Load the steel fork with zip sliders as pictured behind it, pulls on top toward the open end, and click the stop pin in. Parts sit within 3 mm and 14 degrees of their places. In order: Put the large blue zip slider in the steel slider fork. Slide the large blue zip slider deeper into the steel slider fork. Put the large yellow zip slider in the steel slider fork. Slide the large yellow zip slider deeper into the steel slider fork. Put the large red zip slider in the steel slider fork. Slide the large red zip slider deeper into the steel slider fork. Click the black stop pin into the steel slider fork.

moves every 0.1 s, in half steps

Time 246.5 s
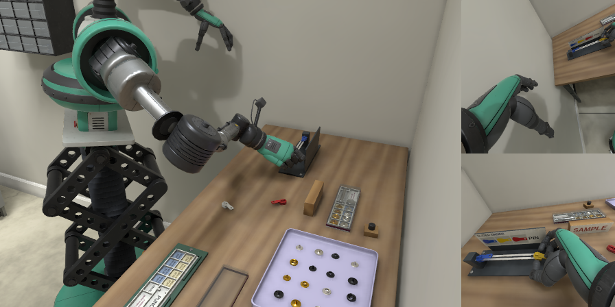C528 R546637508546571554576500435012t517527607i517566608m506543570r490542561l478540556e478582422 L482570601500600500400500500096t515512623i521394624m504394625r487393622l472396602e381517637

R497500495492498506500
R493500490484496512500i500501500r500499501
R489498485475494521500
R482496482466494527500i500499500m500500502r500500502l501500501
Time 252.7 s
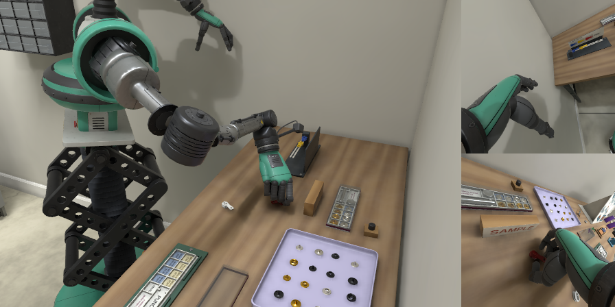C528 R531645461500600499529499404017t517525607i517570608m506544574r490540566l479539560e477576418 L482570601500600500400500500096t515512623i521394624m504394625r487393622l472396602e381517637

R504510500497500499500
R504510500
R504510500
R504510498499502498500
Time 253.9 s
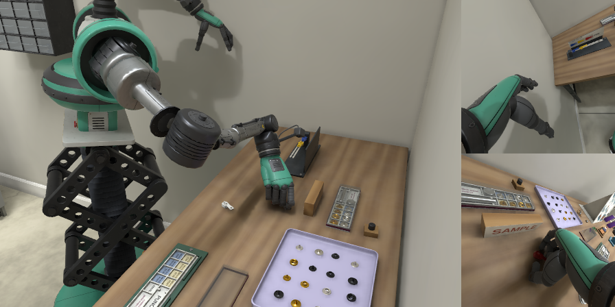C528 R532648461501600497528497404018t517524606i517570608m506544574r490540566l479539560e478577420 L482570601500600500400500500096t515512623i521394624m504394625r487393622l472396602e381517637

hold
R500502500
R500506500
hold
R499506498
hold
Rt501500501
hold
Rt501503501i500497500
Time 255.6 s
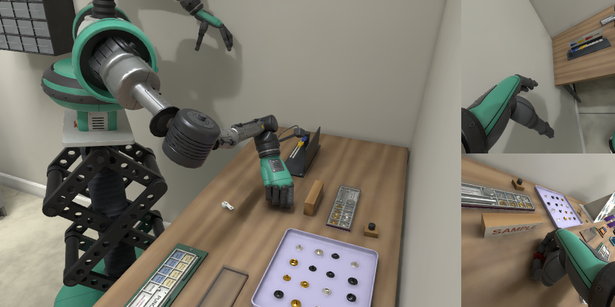C528 R532648461502600497528497404006t517530606i518560607m506544574r490540566l479539560e478578420 L482570601500600500400500500096t515512623i521394624m504394625r487393622l472396602e381517637

Rt500501501i500500501
Rt501502499i501498499l500501499
Rt501505498i501495497m500500497r500500497l500500498
Rt501506498i501493497l501500497
Rm500500497r500500497l501500497
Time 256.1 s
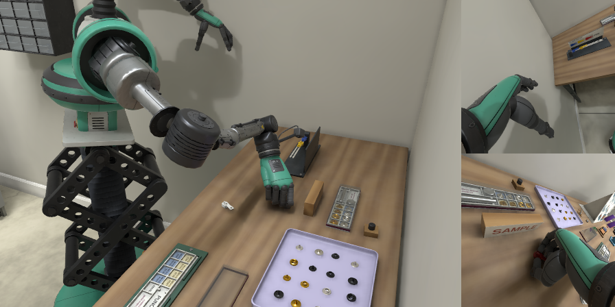C528 R532648461502600497528497404004t518532605i518560607m506544571r490540563l479539557e478578420 L482570601500600500400500500096t515512623i521394624m504394625r487393622l472396602e381517637

Rt500506498m500500497r500500497
Ri501492497m500500497r500500497l501500497
hold
R502500499500500500500t501505498m500500497r500500497l500500498
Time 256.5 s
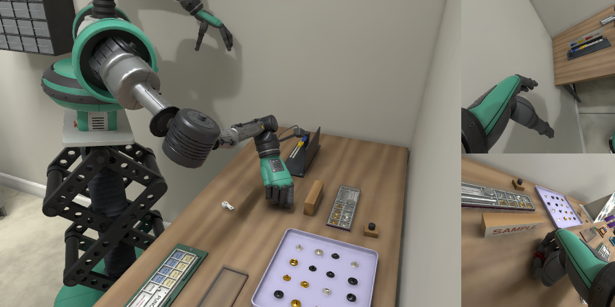C528 R532648461502600497528497404004t517533605i518560607m507544568r490540560l480539554e478578420 L482570601500600500400500500096t515512623i521394624m504394625r487393622l472396602e381517637

hold
R500498500501500502500m500500497r500501497l500501498
R499490503499498503500t500503499i501495498m500500497
R500478504t500502499
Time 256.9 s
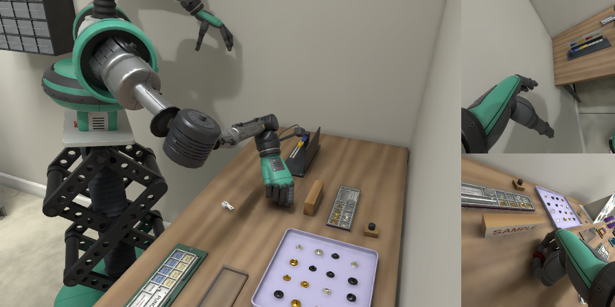C528 R532647461501600497529497404004t518533606i518560608m507544564r491540557l479540552e478577420 L482570601500600500400500500096t515512623i521394624m504394625r487393622l472396602e381517637

R502464513500494500500t500501499i501496498m500501499r499502499l500501499
R504454522500492500500r499502500l500501500
R507450539501486502500m500501501
R512454557501478502500t499501499m500500501
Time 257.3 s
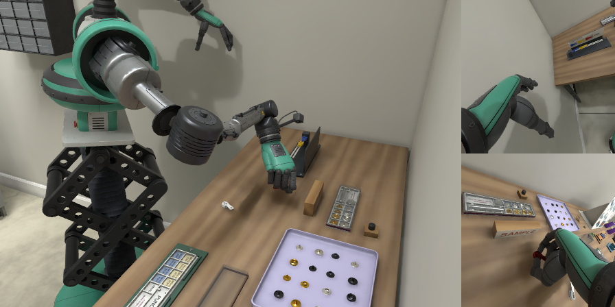C528 R534638467501600498536497407005t518532606i518560608m507545564r490542557l479541552e479576421 L482570601500600500400500500096t515512623i521394624m504394625r487393622l472396602e381517637

R514466575503470501500
R516480590503462501500
R519492600503460501500
R521500603501458502500e535514554
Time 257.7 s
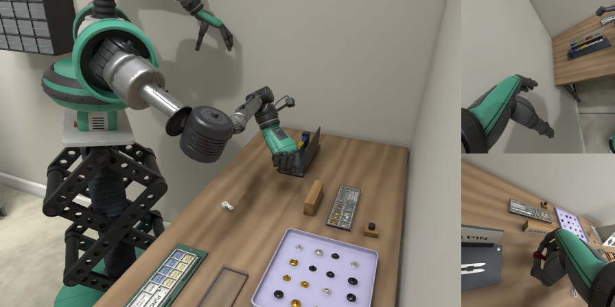C528 R537634485500600499558499419005t517532606i518560608m507544565r490542557l479541552e485579428 L482570601500600500400500500096t515512623i521394624m504394625r487393622l472396602e381517637

R518506593501462502500
R515512577503468501500t500502499
R508514554503478501500t500503498i500495498
R506512531502488499500t500502499i500496499
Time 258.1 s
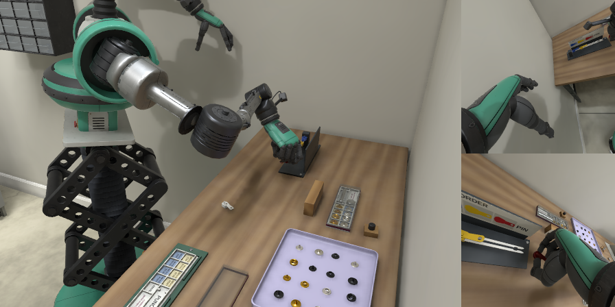C528 R540636500499600500573501432005t517533606i518560608m507544565r490542557l479541552e490582438 L482570601500600500400500500096t515512623i521394624m504394625r487393622l472396602e381517637

R502508513500494500500t500501499
R500504504i501496498
hold
hold
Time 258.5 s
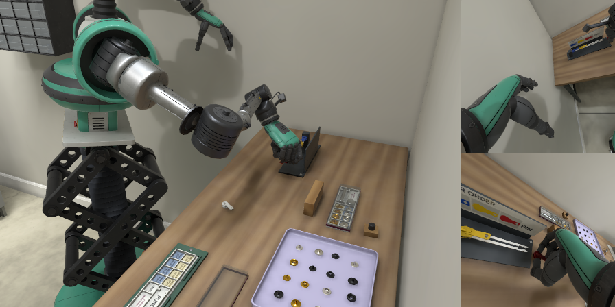C528 R540637501499600499574501433005t518532606i518560608m507544565r490542557l479541552e490582439 L482570601500600500400500500096t515512623i521394624m504394625r487393622l472396602e381517637

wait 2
R504500503502502499500
R506500508502506499500
R507502510502506499500
R509500509499506498500
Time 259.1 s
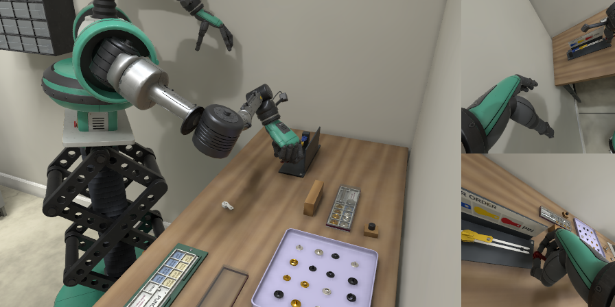C528 R541637502499600500573501431005t518532606i518560608m507544565r490542557l479541552e491583440 L482570601500600500400500500096t515512623i521394624m504394625r487393622l472396602e381517637

R508500507499506498500
R507500510499506498500
R506500508502506499500
R504500509502504499500
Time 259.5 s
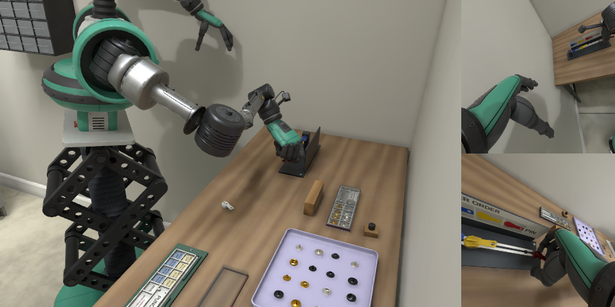C528 R542638503500600500570500429005t518532606i518560608m507544565r490542557l479541552e492584443 L482570601500600500400500500096t515512623i521394624m504394625r487393622l472396602e381517637

R503500507502506499500
R503500507503506496500
R503498505503508496500
R501500506503508496500
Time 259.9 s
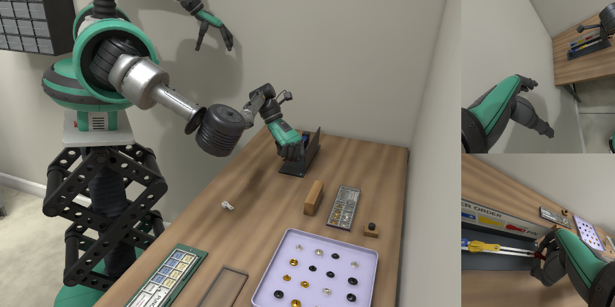C528 R543638505502600502566500425005t518532606i518560608m507544565r490542557l479541552e492584445 L482570601500600500400500500096t515512623i521394624m504394625r487393622l472396602e381517637

hold
R501500502
hold
hold
hold
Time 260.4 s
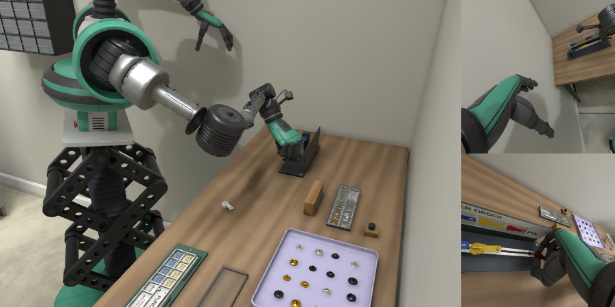C528 R544638506503600503565500424005t518532606i518560608m507544565r490542557l479541552e492585446 L482570601500600500400500500096t515512623i521394624m504394625r487393622l472396602e381517637

R500500500505498496500
R500500500513494485500
R500500500522490476500
R502498499526488472500
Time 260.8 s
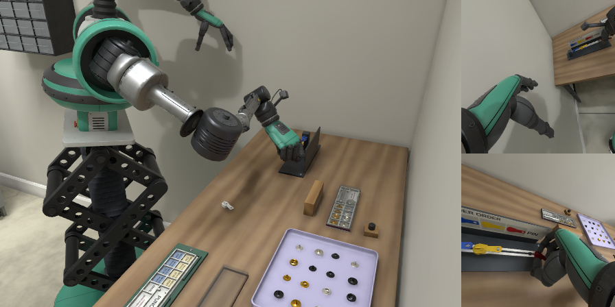C528 R544638506514598513568500427005t518532606i518560608m507544565r490542557l479541552e490585441 L482570601500600500400500500096t515512623i521394624m504394625r487393622l472396602e381517637

R502498499526488472500e473488444
R501500497527488474500
R500500500528488475500
R500500500528488475500t500502498
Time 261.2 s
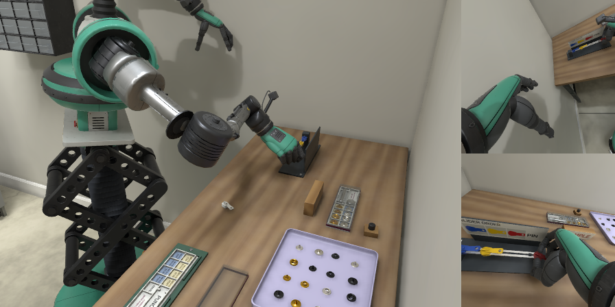C528 R545638507529590533574500433005t518532606i518560608m507544565r490542557l479541552e484583430 L482570601500600500400500500096t515512623i521394624m504394625r487393622l472396602e381517637

R501498502528490475500
R503500501528492475500
R502500504527496478500
R501500506524500482500
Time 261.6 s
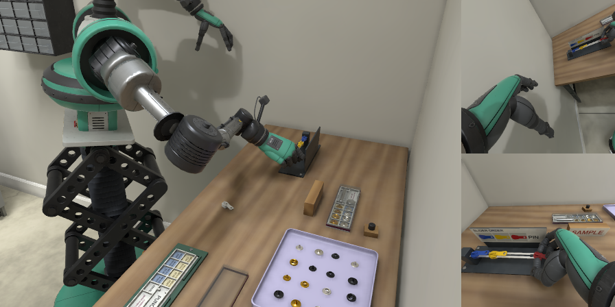C528 R546637508540578548577500436005t518532606i518560608m507544565r490542557l479541552e478582423 L482570601500600500400500500096t515512623i521394624m504394625r487393622l472396602e381517637

R501498506520504486500
hold
Ri501495498
Rt500503498i501494497m500500499
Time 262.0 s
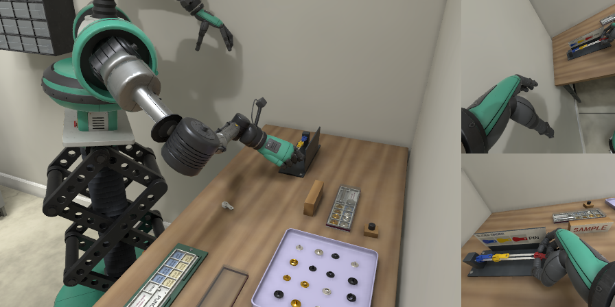C528 R546637508545571554576500435005t517533606i518561608m507544565r490542557l479541552e477583422 L482570601500600500400500500096t515512623i521394624m504394625r487393622l472396602e381517637

Ri501493497r500501499l500501499
Ri501494497
R500500500t500501499i500498499l500500499
Rt500499500i500501500m500500501r500499501l500499501
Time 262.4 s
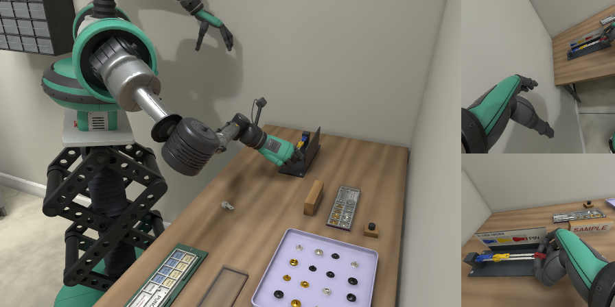C528 R546637509545571554576501435005t517533606i518561608m507544564r490543557l478542551e477583422 L482570601500600500400500500096t515512623i521394624m504394625r487393622l472396602e381517637

R499500498499500498500t500498500r500499501
Rt500497500i500502500
R497500495495498504500t500497500i500503500
R494498492487498511500t500496500i500504500
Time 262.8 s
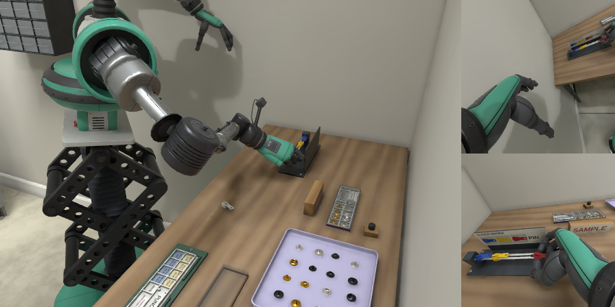C528 R546637508544573553577500436010t517529606i518564608m507545565r490542558l478541552e477583422 L482570601500600500400500500096t515512623i521394624m504394625r487393622l472396602e381517637

R489496485477494518500t500498500i499504499m500499502r500500502l501500501
R484498481467492524500m500499505r500500503
R482498477463492529500m500500506r500499504l501497503e521480508
R482496480461494530500m500500506r500500504l501497503
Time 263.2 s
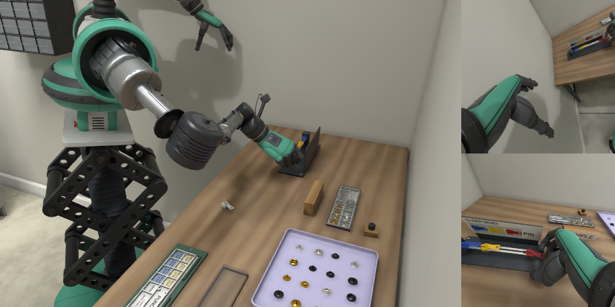C528 R543637504531587539579500439012t517528606i517567607m507544569r490541560l479540554e479580422 L482570601500600500400500500096t515512623i521394624m504394625r487393622l472396602e381517637

R480496481462494527500m500500505l501498503
R478496486466496525500r500500502
R478500495470496521500r500500502l500500502
R480500505476496516500
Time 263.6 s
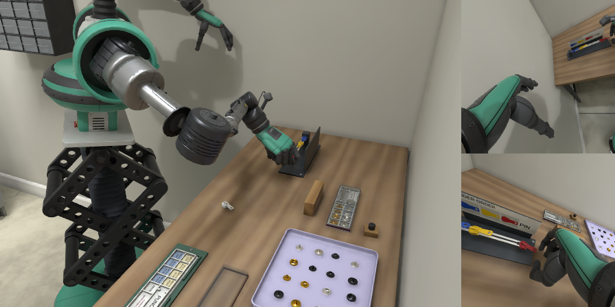C528 R537637501512598516582500442012t517528606i517567607m507543574r490541564l479538557e483579427 L482570601500600500400500500096t515512623i521394624m504394625r487393622l472396602e381517637

R489500514483498510500r500500502
R500498518488500508500r500499501l500501501
R509496523492500506500r500499501
R513496527494500505500t500499501r500499501l500501501
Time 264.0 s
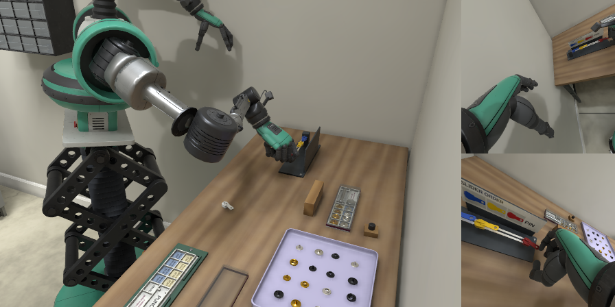C528 R537637504506599508582500442013t517528606i517567607m507543574r490540566l479539559e487581432 L482570601500600501400500500096t515512623i521394624m504394625r487393622l472396602e381517637

R517496536495500503500i500499501
R521496539496500502500
R523498533
R523498529
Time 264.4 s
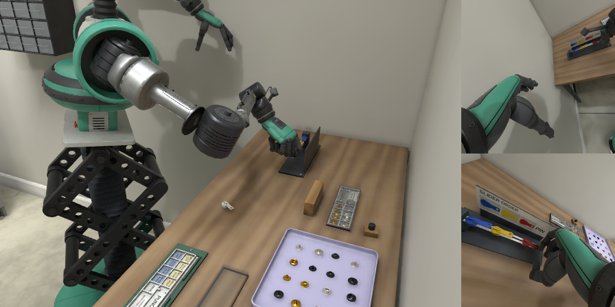C528 R541636511505600506582499442013t517527607i517566608m507543574r490540566l479539559e491583441 L482570601500600500400500500096t515512623i521394624m504394625r487393622l472396602e381517637

R518498524500500500500
R514498520
R509498514
R506500508
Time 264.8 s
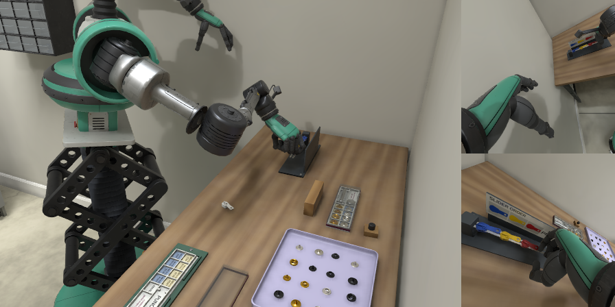C528 R543636514505600506582500442013t517527607i517566608m507543574r490540566l479539559e492584445 L482570601500600500400500500096t515512623i521394624m504394625r487393622l472396602e381517637

R504500505
hold
hold
hold
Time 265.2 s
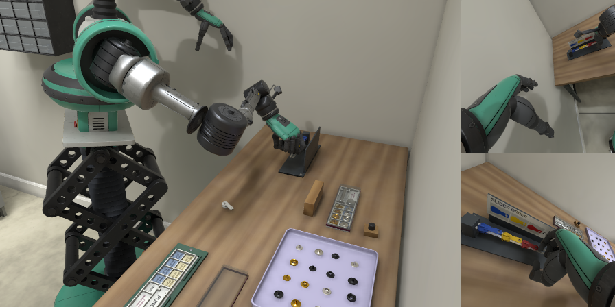C528 R544636515505600506582499442013t517527607i517566608m507543574r490540566l479539559e493584446 L482570601500600500400500500096t515512623i521394624m504394625r487393622l472396602e381517637

hold
hold
hold
hold
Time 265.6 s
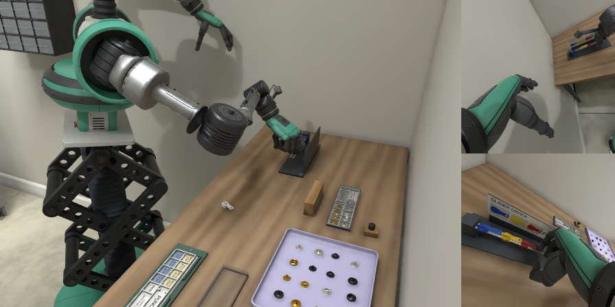C528 R544636515505600506582499442013t517527607i517566608m507543574r490540566l479539559e493584446 L482570601500600500400500500096t515512623i521394624m504394625r487393622l472396602e381517637

R496498497
R496494495e501490493
R490484489
R487474482
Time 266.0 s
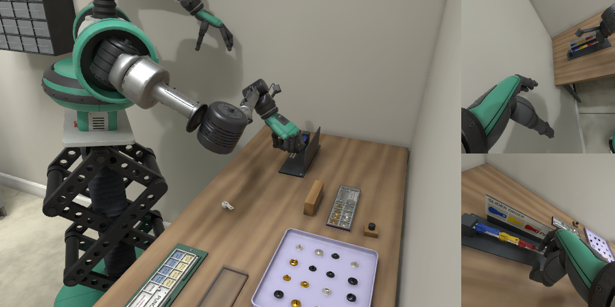C528 R543634513505600506582499442013t517527607i517566608m507543574r490540566l479539559e493583445 L482570601500600500400500500096t515512623i521394624m504394625r487393622l472396602e381517637

R487468468498502501500
R498464454498506501500
R520470435499508503500
R536480418499512503500
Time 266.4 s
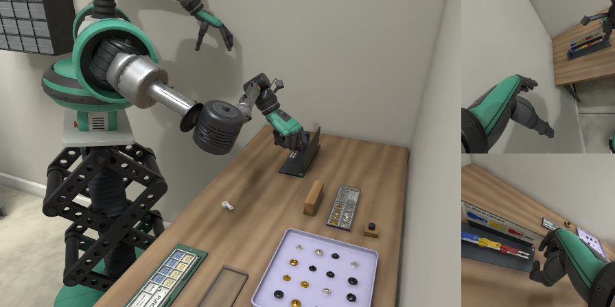C528 R543628505505600505580499440013t517527607i517566608m507543574r490540566l479539559e491579438 L482570601500600500400500500096t515512623i521394624m504394625r487393622l472396602e381517637

R549490403498514501500
R549496403498514501500e481476456
R535498434e489480472
R514498473
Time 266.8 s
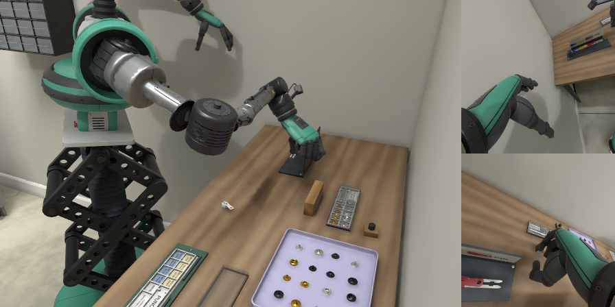C528 R552627487504600504574500433013t517527607i517566608m507543574r490540566l479539559e487575429 L482570601500600500400500500096t515512623i521394624m504394625r487393622l472396602e381517637

hold
hold
hold
Rt501500501i500501502m500500501
Rt501494509i500509511m499501512
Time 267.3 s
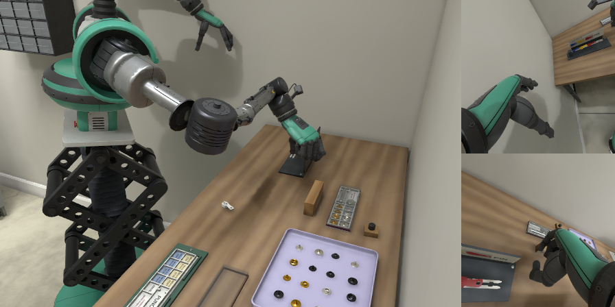C528 R552627487504600504574500433013t517527607i517567609m507543574r490540566l479539559e487575429 L482570601500600500400500500096t515512623i521394624m504394625r487393622l472396602e381517637

Rt502480517i500524517m498513534
Rt500469515i504533513m499542547
Rt498469507i506525505m501555537
Ri506512500m502545518
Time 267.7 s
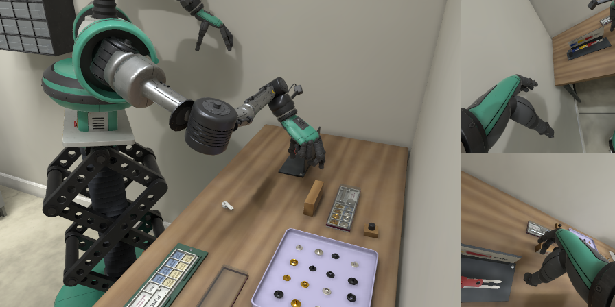C528 R552627487504600504574499433076t518498624i520600625m505579623r490540566l479539559e487575429 L482570601500600500400500500096t515512623i521394624m504394625r487393622l472396602e381517637

Rt498490499i504506499m501528503
hold
Rm500506499
hold
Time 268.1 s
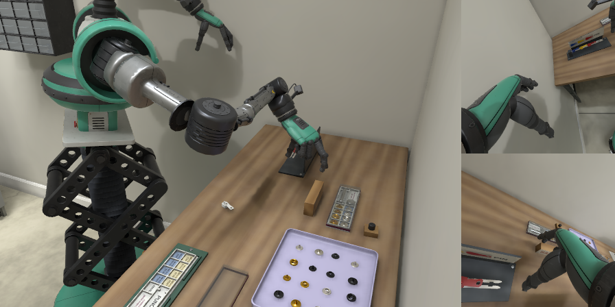C528 R552627487504600504574499433096t516488623i524606624m506606626r490540566l479539559e487575429 L482570601500600500400500500096t515512623i521394624m504394625r487393622l472396602e381517637

R502500495500502500500t499505501i500495501m500495499
R507500486498504501500t499510501i500489501m500489500
R517500465498506501500t500515501i500488501m500488500
R530500441499508503500t500513500i500489500m500488500
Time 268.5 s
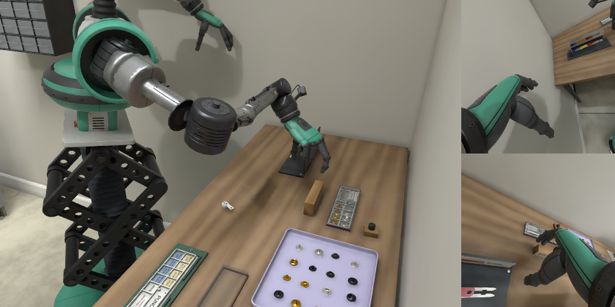C528 R554627483504600503573499431079t515500625i524594626m506595625r490540566l479539559e487574428 L482570601500600500400500500096t515512623i521394624m504394625r487393622l472396602e381517637

R541500418499512503500t500512500i500489500m500488500
R550500405499514503500t500512500i500489500m500488500
R555500396498514501500t500514500i500489500m500488500
R555498394498514501500t500512500i500489500m500488500e492482484
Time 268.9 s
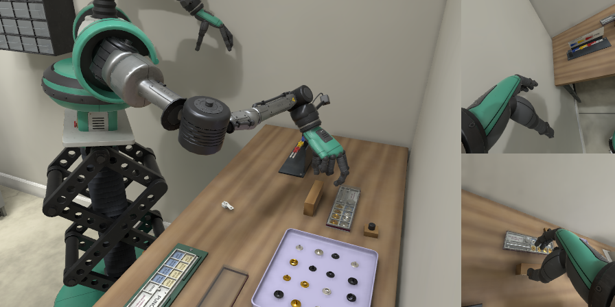C528 R564627464502600502566500425049t515516624i524580626m506580625r490540566l479539559e484572424 L482570601500600500400500500096t515512623i521394624m504394625r487393622l472396602e381517637

R555498394498516501500t500510500i500488500m500488500e497484490
R556498395498516501500t500509500i500487500m500488500e501488497
R554502399496516502500t500508500i500494500m500495500
R551506402496514502500t500503500i500495500m500495500
